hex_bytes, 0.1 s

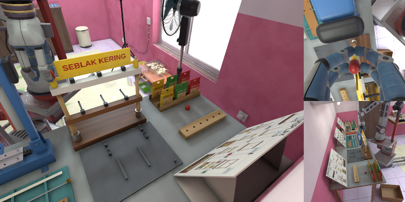R -303 242 403, -9 100 -3, -35 0 94, 0, tips 18 -6 146, 18 7 146, -18 18 146, -18 -18 146. Base. Camera 572, 1 64 77, 100 -1 0

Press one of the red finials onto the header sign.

800800800800800800FFF800800800800800800800800800800800800800800800
